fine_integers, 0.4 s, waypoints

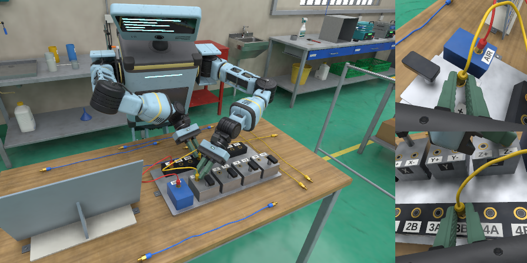R 447 69 65, 72 28 -64, 35 -94 -3, 14. L 589 21 83, 36 -68 -64, -88 -47 0, 14. Base. Camera 1231 -248 696, -79 31 -52, 34 94 4
44700,6859,6482,-26564,-4559,-12402,1436,58854,2092,8252,21405,-12889,10086,1435,0,0,0

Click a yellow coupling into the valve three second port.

44677,6856,6572,-26641,-4601,-12359,2536,58884,2184,8343,21433,-12995,10018,2535,79,8,3
